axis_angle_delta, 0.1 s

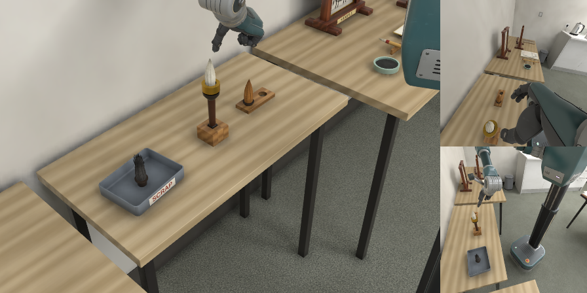R 471 -221 302, 39 -20 -90, -56 -83 -6, 67, tips 15 6 124, 24 88 126, 6 88 126, -10 40 66, -22 39 59. Base. Camera 129 788 892, 27 -71 -65, -94 -33 -3

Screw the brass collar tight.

position: -1.0 0.2 0.2; rotation: -0.22 -0.35 0.91 16.2; gripper: 6.7; thumb: 0.0 0.0 0.0; index: 0.0 0.0 0.0; middle: 0.0 0.0 -0.1; ring: 0.0 0.0 -0.1; little: 0.0 0.1 0.0
base: 0.0 0.0 0.0
